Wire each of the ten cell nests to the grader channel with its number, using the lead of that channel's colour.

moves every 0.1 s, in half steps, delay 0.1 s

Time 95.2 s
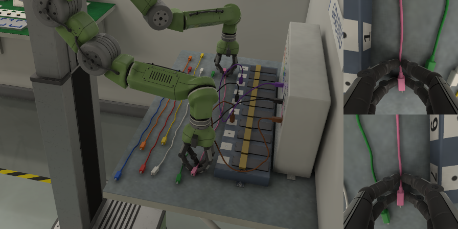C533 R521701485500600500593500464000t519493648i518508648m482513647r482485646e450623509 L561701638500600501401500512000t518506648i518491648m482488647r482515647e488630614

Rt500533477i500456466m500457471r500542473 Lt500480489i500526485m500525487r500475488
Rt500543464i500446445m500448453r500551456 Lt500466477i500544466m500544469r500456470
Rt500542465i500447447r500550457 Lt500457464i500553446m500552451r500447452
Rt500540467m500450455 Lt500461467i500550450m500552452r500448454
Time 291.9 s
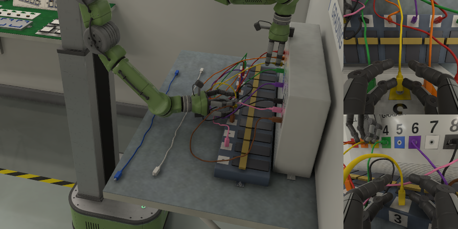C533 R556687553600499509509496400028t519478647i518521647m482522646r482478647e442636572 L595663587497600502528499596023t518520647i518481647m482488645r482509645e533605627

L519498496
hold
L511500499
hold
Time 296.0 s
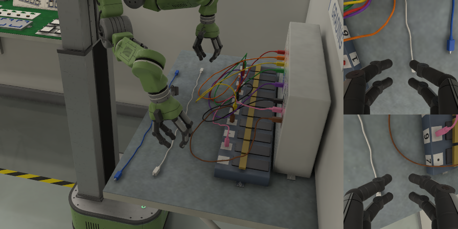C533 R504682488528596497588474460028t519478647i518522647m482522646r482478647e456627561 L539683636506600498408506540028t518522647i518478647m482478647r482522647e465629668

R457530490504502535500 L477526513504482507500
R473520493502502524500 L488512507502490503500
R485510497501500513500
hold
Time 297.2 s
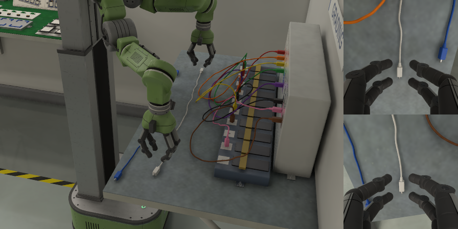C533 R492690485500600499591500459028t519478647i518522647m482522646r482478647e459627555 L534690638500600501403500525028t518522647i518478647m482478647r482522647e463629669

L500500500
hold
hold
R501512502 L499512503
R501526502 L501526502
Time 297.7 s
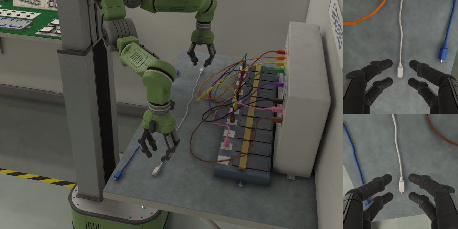C533 R492690485500600499591500459028t519478647i518522647m482522646r482478647e459627555 L534690638500600501403500525028t518522647i518478647m482478647r482522647e463629669

R502536499501498502500 L500536500
R502538499 L500540500
R500534500 L501536502
R498526501 L499528503
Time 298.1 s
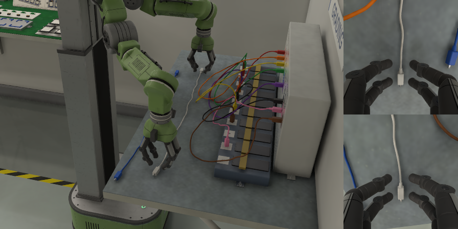C533 R493698485499600500591501460028t519478647i518522647m482522646r482478647e460628554 L534698638500600501403499526028t518522647i518478647m482478647r482522647e464630668

R498518501 L498518501
R498510501 L498510501
L497506502
R498502504i500501500
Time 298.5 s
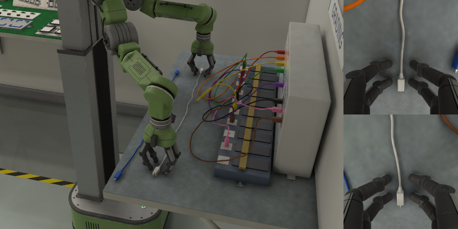C533 R493701484499600500591501460027t519478647i518521647m482522646r482478647e460629553 L535701638500600501403500526028t518522647i518478647m482478647r482522647e464631668

hold
hold
Rt500503500i500498500m500498500r500503500 Lt500497500i500503500m500503500r500497500
Rt500505500i500496500m500495500r500505500 Lt500495500i500505500m500505500r500495500
Rt500505500r500505500 Lt500495500
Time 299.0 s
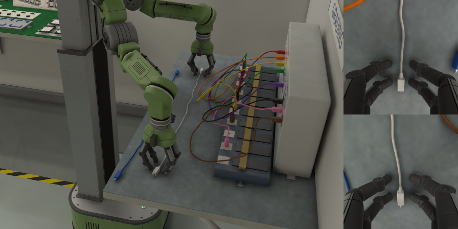C533 R493701484499600499591500460027t519479647i518522646m482521646r482479647e460629553 L534701638500600500403500525026t518520647i518478647m482479647r482522647e464631668

Rt500506500i500495500m500495500r500505500 Lt500495500i500506500m500505500r500494500
Rt500505500i500495500m500495500r500505500 Lt500495500i500506500m500505500r500494500
Rt500506500i500495500m500495500r500505500 Lt500495500i500506500m500505500r500494500
Rt500505500i500494500m500495500r500506500 Lt500495500i500507500m500505500r500494500
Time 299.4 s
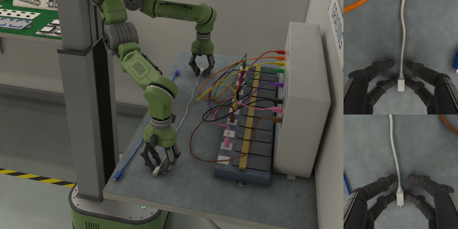C533 R493701484500600499591500459018t519486647i518520647m482515647r482485647e460629553 L535701638500600500403500525017t518513647i518481647m482485647r482515647e464631668

Rt500505500m500495500r500506500 Lt500495500i500507499m500505500r500494500
Rt500505500i500493500m500500499r500501500 Lt500495500i500508499m500500499r500499499
Rt500506500i500493499m500500499r500500499 L495504503t500495500i500508499m500500499
Rt500506499i500493499 Li500506499
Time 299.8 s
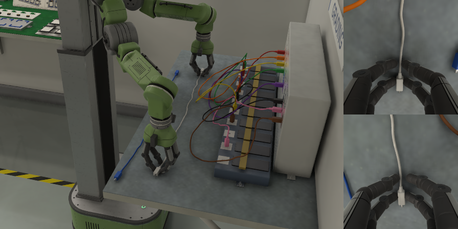C533 R493701484500600499591500459008t519493647i518517648m482514647r482487648e460629553 L535701638500600500403500525004t518507647i518487647m482485647r482512647e464631668

Rt500506499i500493499 Lt500495500i500506500
Ri500493499 Lt500494500m500501500
Rt500503500i500493499 Li500507500
Lt500497499i500508499
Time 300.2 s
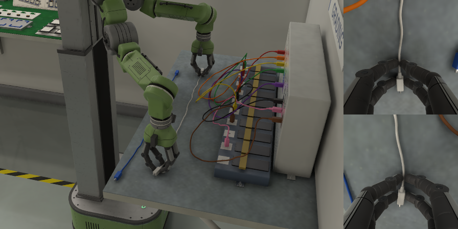C533 R493701484500600499591500459001t519498647i518514648m482514647r482487647e460629553 L535701638500600500403500525000t518504648i518489648m482485647r482513647e464631668

Ri500492499 Lt500481489i500526486m500524489r500477489
Lt500467476i500545466m500543471r500458471
Ri500491499 Lt501457463i500555446m500552453r500449453
Ri500491498 Lt501459465i500554447m500551454r500449454
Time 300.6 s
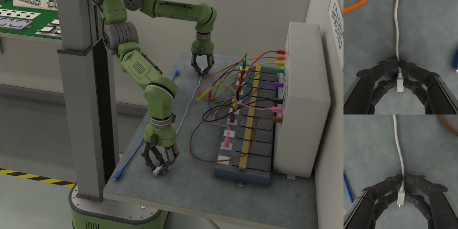C533 R494701484500600499591500459000t519497648i518514648m482514647r482487647e460629553 L535701638500600500403500525000t518502647i518491647m482488646r482510646e464631668

Ri500490498 Lt500462467i500551451m500551455r500450455
hold
Ri500490498
Ri500489498
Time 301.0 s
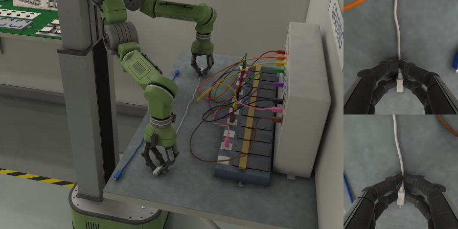C533 R494701484500600499591500459000t519497648i518513649m482514647r482487647e460629553 L535701638500600500403500525000t518501646i518493646m482488646r482510645e464631668

hold
Ri500488498
Rt500510495i500482492m500489496r500511496
Rt500526483i500460474m500467481r500533480
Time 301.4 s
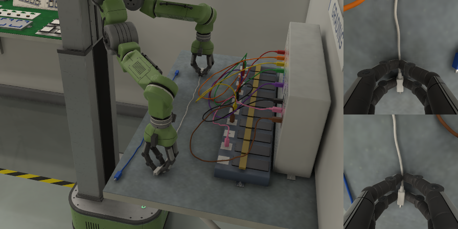C533 R494700484500600499591499459000t519497648i518511650m482514647r482487647e460629553 L535701638500600500403500525000t518501646i518492646m482488646r482510645e464631668

Rt500538470i500446452m500452463r500548462
Rt500541465i500443444m500449456r500550455
R496502505t499537467i500446446 L497498502
R498498504t499537468m500450456 L497496502
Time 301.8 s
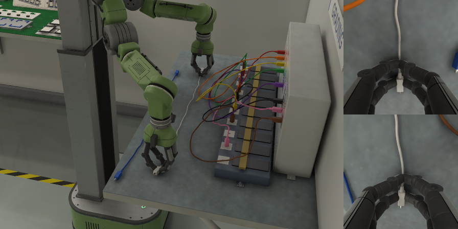C533 R493701484500600499591500459000t519501645i518508648m482512645r482490645e460629553 L534701638500600500403500525000t518501646i518492646m482488646r482510645e464631668

R497498502 L498496501
hold
R498498501 L500498500
hold
hold
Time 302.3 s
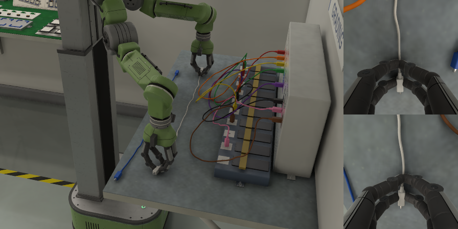C533 R493701485499600500591501460000t519501645i518509648m482512645r482490645e460629554 L534701638500600501403500525000t518501646i518492646m482488646r482510645e464631668

Lt501483487i500530480
Lt501518500i500488500
hold
hold
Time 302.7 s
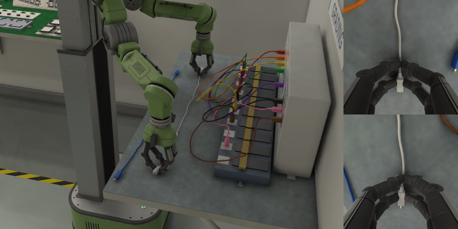C533 R493701484499600500591501460000t519501645i518509648m482512645r482490645e460629554 L534701638500600501403500525002t519509645i518491645m482488646r482510645e464631668

hold
hold
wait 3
Rt500508492i500473482
Rt500479501i500510498
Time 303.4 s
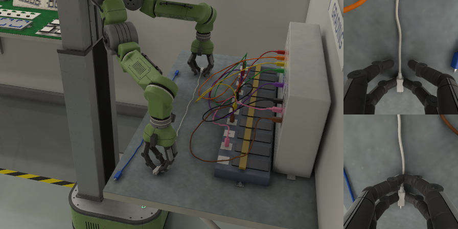C533 R493701484499600500591501460000t519501645i518509648m482512645r482490645e460629554 L534701638500600501403500525022t519519646i518481646m482488646r482510645e464631668

hold
Ri500512501
hold
hold
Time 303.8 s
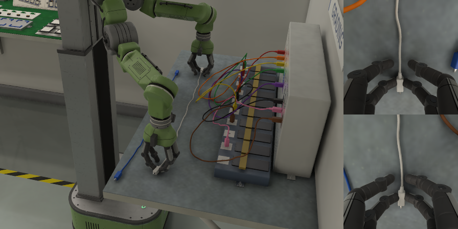C533 R493701484499600500591501460019t519481646i518517646m482512645r482490645e460629554 L534701638500600501403500525022t519519646i518481646m482488646r482510645e464631668

hold
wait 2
R499484503 L498484501
R500466504 L497466499
R499442505 L497444499
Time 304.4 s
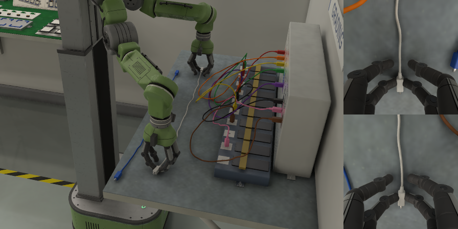C533 R493700485499600500592501460023t519480646i518519647m482512645r482490645e460629554 L534700638500600501403500525022t519519646i518481646m482488646r482510645e464631668

R499424507 L496426498
R499412507 L497414495
R499408507 L497410495
R501414506 L497414495
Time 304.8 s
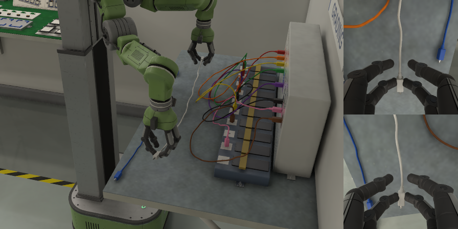C533 R493685486499600499591500460023t519480646i518519647m482512645r482490645e459625555 L534685637500600500403500525022t519519646i518481646m482488646r482510645e464627669

R501426506 L498426497
R500448504 L501450497
R499468503 L499470498
R499486503
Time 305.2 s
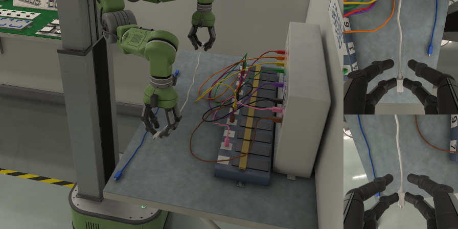C533 R493670487499600499591500460023t519480646i518519647m482512645r482490645e459620555 L534669636500600501403500525023t519519646i518481646m482488646r482510645e465622668

hold
hold
hold
hold
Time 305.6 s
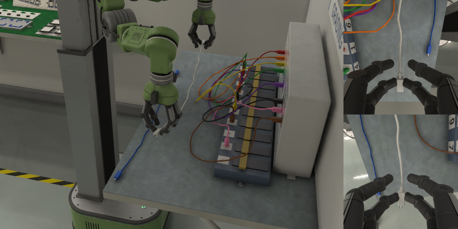C533 R493668487499600499591501460023t519480646i518519647m482512645r482490645e459619555 L534668636500600501403500525023t519519646i518481646m482488646r482510645e466621668

hold
hold
B500498500
B499493500
B498486500
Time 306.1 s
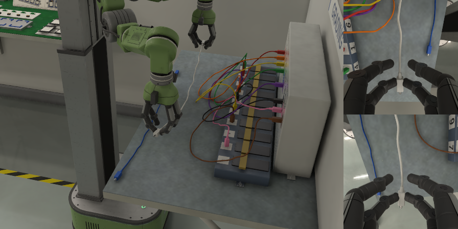C533 R493668487499600499591501460023t519480646i518519647m482512645r482490645e459619555 L534668636500600501403500525023t519519646i518481646m482488646r482510645e466621668

B497477499
B496468499
L495496491 B495460499
B495454499
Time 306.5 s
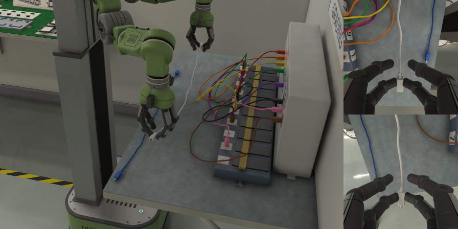C533 R490667479499600499591501459023t519480646i518519647m482512645r482490645e456619546 L531668628500600500403500526023t519519646i518481646m482488646r482510645e462621659

B494448499
B493445499
B493442499
B493440499
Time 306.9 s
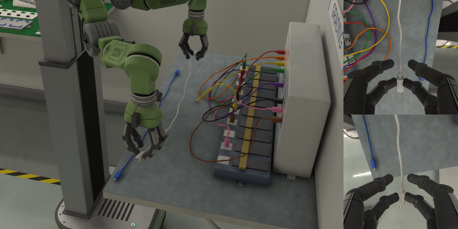C533 R482668458499600499591501459023t519480646i518519647m482512645r482490645e448619526 L523668606500600501403500526023t519519646i518481646m482488646r482510645e455621639

B493439499
B493441499
B493443499
B493446499
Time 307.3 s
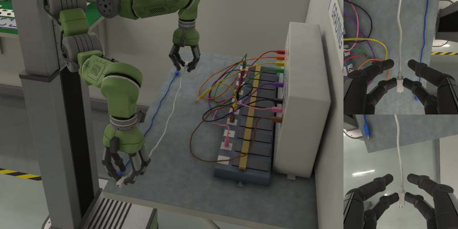C533 R472668433499600500591501459023t519480646i518519647m482512645r482490645e438619501 L513668581500600501403500526023t519519646i518481646m482488646r482510645e446621615

B494450499
B494456499
B495463499
B496471499
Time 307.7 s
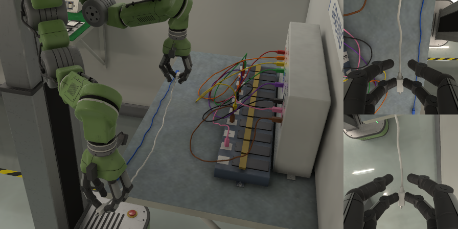C533 R463668412499600500591501459023t519480646i518519647m482512645r482490645e430619481 L505668560500600501404500527023t519519646i518481646m482488646r482510645e438621594

B498479500
B499488500
hold
hold
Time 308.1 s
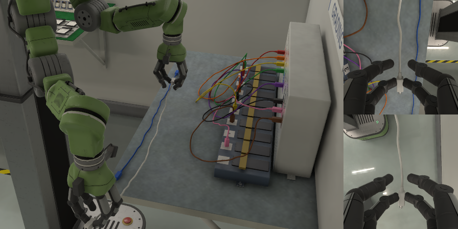C533 R459668403499600500591501459023t519480646i518519647m482512645r482490645e426619472 L501668551500600501404500527023t519519646i518481646m482488646r482510645e434621585

hold
R498498501
hold
hold
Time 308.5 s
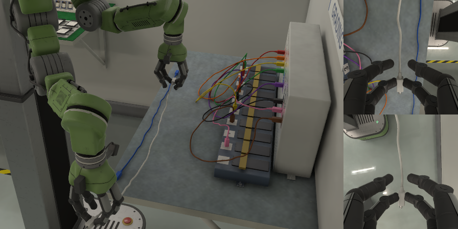C533 R460668404499600499591501459023t519480646i518519647m482512645r482490645e427619472 L502668552500600500404500527023t519519646i518481646m482488646r482510645e434621585

hold
hold
hold
R507494508498498497500 L504496500499502498500
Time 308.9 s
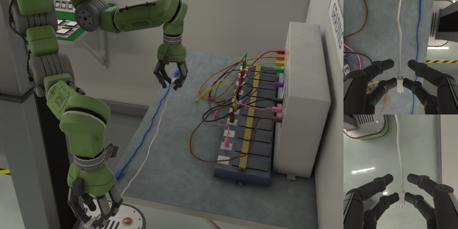C533 R460668403499600500591501458023t519480646i518519647m482512645r482490645e427619472 L502668551500600501404500527023t519519646i518481646m482488646r482510645e434621585

R516490512498498492500 L512492493498504497500
R530486517499496482500 L531488485497510495500
R547484522500494472500 L549484481495516491500
R569480528501494461500 L572482477496520489500
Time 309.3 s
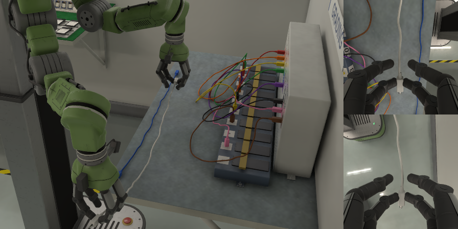C533 R464666405506600499592494460023t519480646i518519647m482512645r482490645e426619474 L505667550502600500405502530023t519519646i518481646m482488646r482510645e437621584

R585480532502494451500 L589482475498524488500
R593480534506494446500 L602480472498528488500
R596480535510494444500 L602480472498530488500
R596482540511494443500 L596482475499532489500
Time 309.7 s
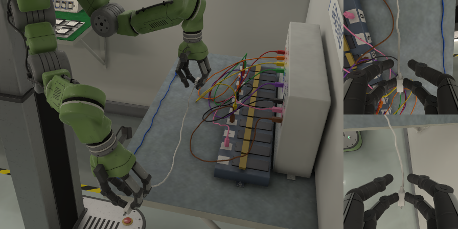C533 R482662412538593502587465464023t519480646i518519647m482512645r482490645e424620478 L523663544510599496412510546023t519519646i518481646m482488646r482510645e451623577

R596486547516492443500e494508510 L588484477502534492500e576502468
R595486554521492444500 L573484479503536494500
R595486561525494447500 L562484483503538494500
R595488566527494450500 L552486486503538494500
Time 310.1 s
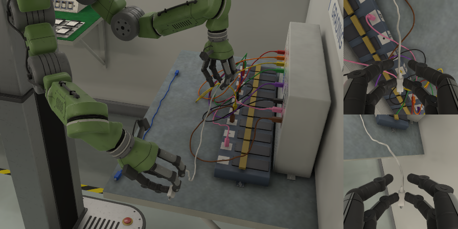C533 R504658422570570514569439462023t519480646i518519647m482512645r482490645e422622480 L543660539513599494427514567023t519519646i518481646m482488646r482510645e467623570

R593492571531494453500 L546486488505538493500
R594492573535494457500 L541488488506538494500
R590492573538494462500 L541488488505538497500
R581494578540496466500 L539490492505538497500
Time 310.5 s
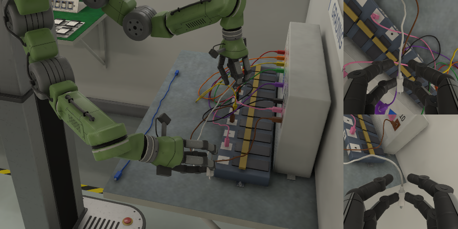C533 R525655437587538530549429449023t519480646i518519647m482512645r482490645e423626480 L554657536515599494449513585023t519519646i518481646m482488646r482510645e477621567

R566498584542498469500 L535490494505538497500
R544502594543500475500 L530492499506538499500
R522508603543502482500 L524496505506536499500
R499514611544504489500 L518498511506536499500
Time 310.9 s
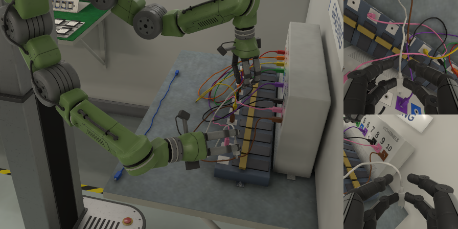C533 R540654455592508538535439429023t519480646i518519647m482512645r482490645e425630480 L562656534514599494476509597023t519519646i518481646m482488646r482510645e485618564

R484518613544504493500 L514500513506536499500
R480526599543504499500 L514504513507536501500
R484536581540506505500 L517510509506534503500
R492548555535508510500 L521516504507532508500
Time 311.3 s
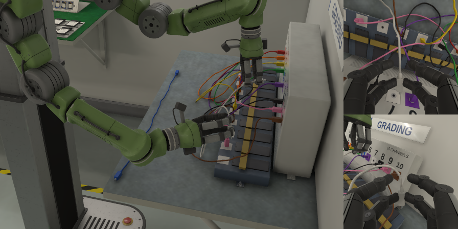C533 R538657478593492535530463412023t519480646i518519647m482512645r482490645e415632486 L566656537513599495503504600023t519519646i518481646m482488646r482510645e489617564

R498558533531508514500 L523518501508528509500
R503560514525508516500 L525520500506522510500
R506558503518508515500 L522520499505516513500
R506548499509504511500 L516516500504510511500
